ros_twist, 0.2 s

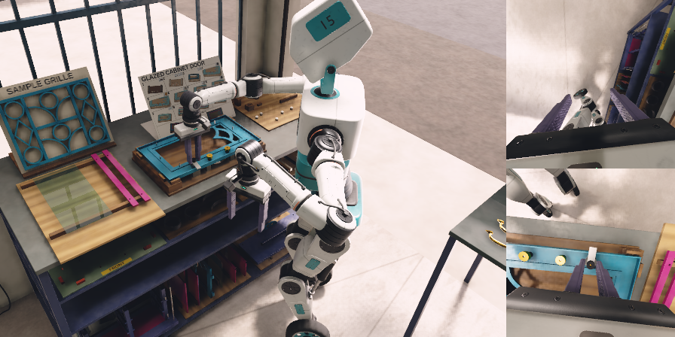R 538 47 91, 0 0 -100, 68 74 0, 27. L 260 419 169, 0 0 -100, 94 -35 0, 95. Base. Camera 114 1371 1123, 11 -78 -61, -98 -17 4

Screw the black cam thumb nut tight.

right_twist: {linear: {x: 0.000, y: 0.000, z: 0.000}, angular: {x: -0.01, y: 0.00, z: 2.08}}
right_gripper: {position: 0.027}
left_twist: {linear: {x: 0.000, y: 0.000, z: 0.000}, angular: {x: 0.00, y: 0.00, z: 0.00}}
left_gripper: {position: 0.095}
cmd_vel: {linear: {x: 0.000, y: 0.000}, angular: {z: 0.00}}
